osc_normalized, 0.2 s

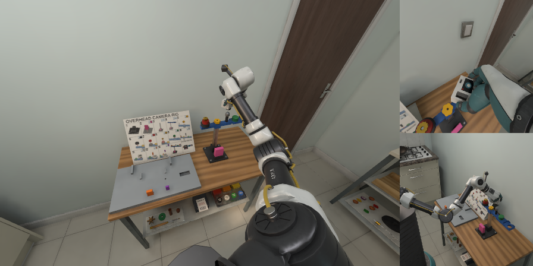R 492 -655 394, 45 5 -89, 14 -99 2, 40, tips 15 10 124, 15 84 125, 7 45 63, -10 43 56, -22 41 51. Base. Head -41 36. Camera 73 -64 710, 59 -53 -61, -66 -75 2

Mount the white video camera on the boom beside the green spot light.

[-0.079, -0.280, -0.009, 0.018, 0.008, -0.222, 0.48, 0.000, 0.000, 0.000, 0.000, 0.000, 0.000, 0.000, 0.000, 0.000, 0.000, 0.000, 0.000, 0.000, 0.000, 0.000, 0.000, 0.000, 0.000, 0.000, 0.000]
